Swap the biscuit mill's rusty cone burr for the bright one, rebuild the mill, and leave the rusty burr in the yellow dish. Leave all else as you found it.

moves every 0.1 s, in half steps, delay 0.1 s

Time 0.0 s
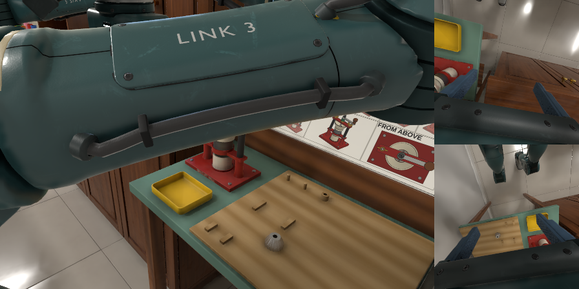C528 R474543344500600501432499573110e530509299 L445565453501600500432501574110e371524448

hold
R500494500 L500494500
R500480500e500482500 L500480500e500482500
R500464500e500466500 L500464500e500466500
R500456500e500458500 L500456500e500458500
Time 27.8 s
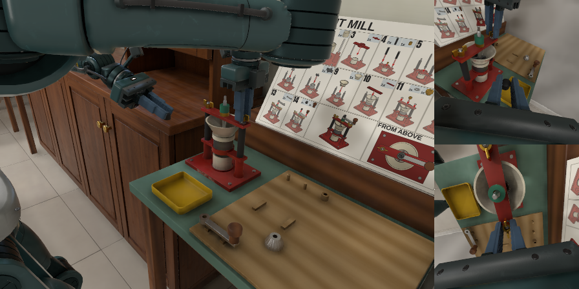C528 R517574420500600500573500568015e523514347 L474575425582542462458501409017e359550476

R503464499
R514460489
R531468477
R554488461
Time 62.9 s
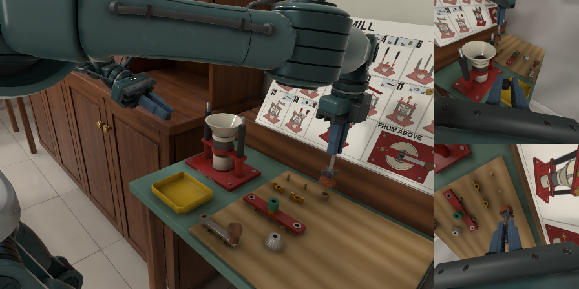C528 R567584399500600500585500553007e524517339 L474575425582542462458501409017e359550476

R500514500
R500508500
hold
hold
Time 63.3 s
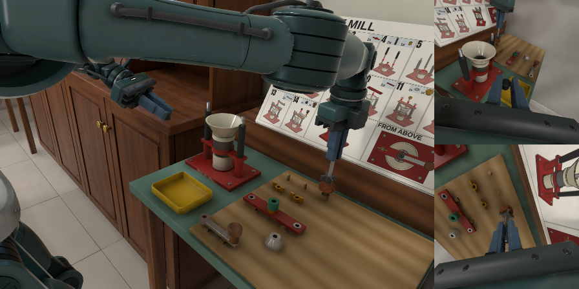C528 R567587399500600500585500553007e524519340 L474575425582542462458501409017e359550476

hold
R500508500
R500518500500500500527
R498514499
hold
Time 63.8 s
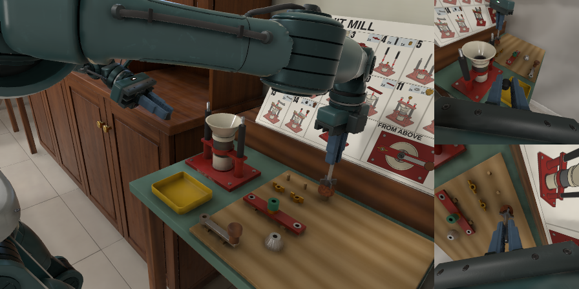C528 R567589399500600500585500553012e523520340 L474575425582542462458501409017e359550476

hold
hold
hold
R500500500502502501520
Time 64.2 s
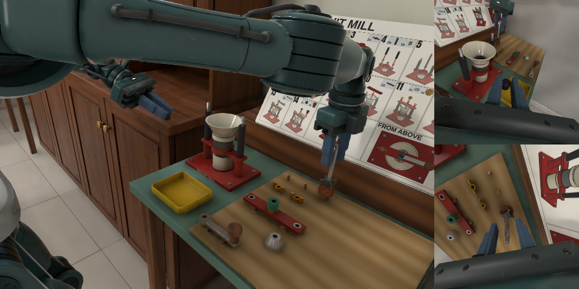C528 R567589399500600500585500553034e523520340 L474575425582542462458501409017e359550476

R500502500505504503500
R499504502511508505500
R499506502517512506500
R499506502524518509500
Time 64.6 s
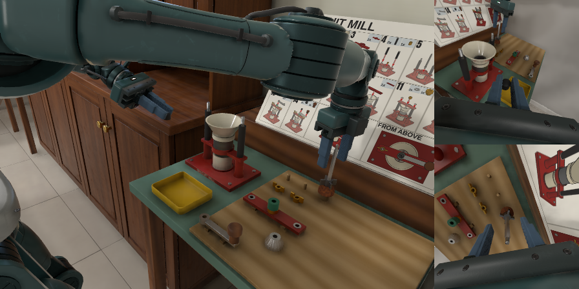C528 R567590400498600506587499549054e523521339 L474575425582542462458501409017e359550476

R497506501528520511500
R497506501528520511500
R499506502528520511500
R499506502528520511500
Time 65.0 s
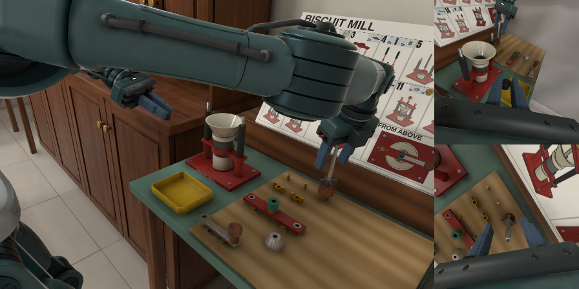C528 R566591400493596526594498535054e523523331 L474575425582542462458501409017e359550476

R499506502526520510500
R501504503524518509500
R501502503519514507500
R500502500514508504500
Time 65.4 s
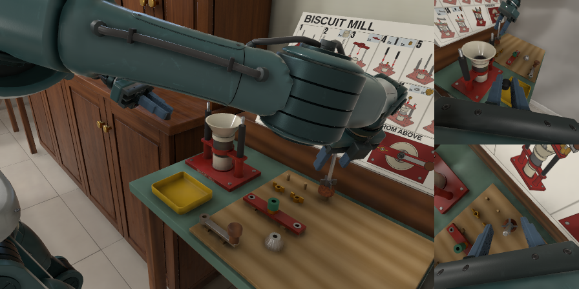C528 R567592400491590543597499523054e522526323 L474575425582542462458501409017e359550476

R500500500508504502500
R500500500502502501500
hold
hold
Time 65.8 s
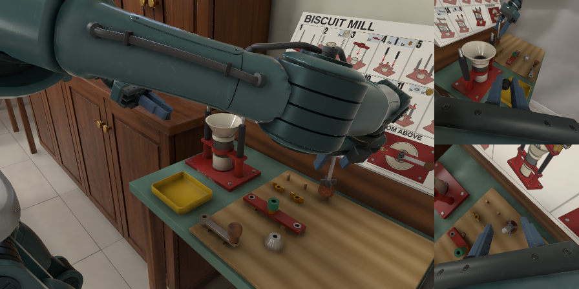C528 R567592400491587549598500518054e522527320 L474575425582542462458501409017e359550476

hold
hold
R500502500
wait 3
R500512500500504500500
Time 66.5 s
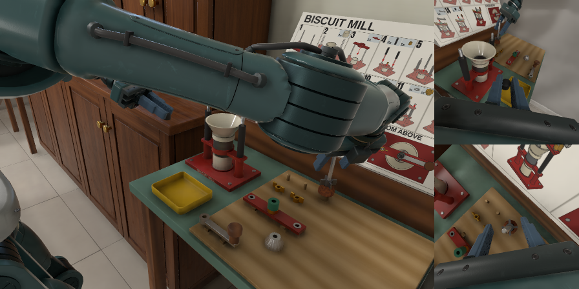C528 R567592400491587549598500518054e522527321 L474575425582542462458501409017e359550476

R501524498500510500500
R500536496500516500500
R503540495500518500500
R503536495500516500500
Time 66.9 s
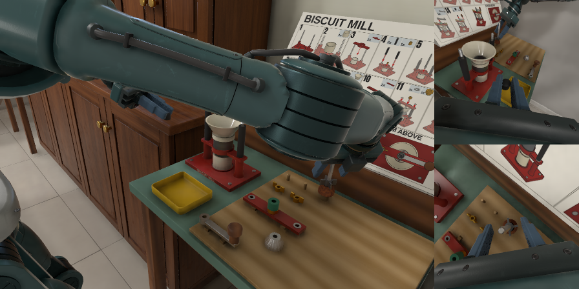C528 R567598400495587550600500510054e521529320 L474575425582542462458501409017e359550476

R502524496501510498500
R501512498
R500502500500502500500
hold
